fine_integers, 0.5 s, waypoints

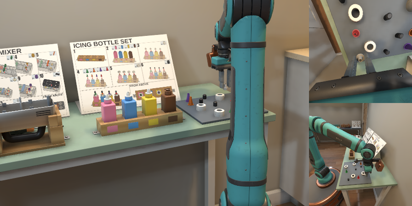R 465 -439 64, 0 0 -100, 39 92 0, 23. Camera -494 848 506, 70 -64 -31, -68 -73 -4
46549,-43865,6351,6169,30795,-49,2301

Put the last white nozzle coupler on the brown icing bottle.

46272,-23227,14845,6170,30807,25,0
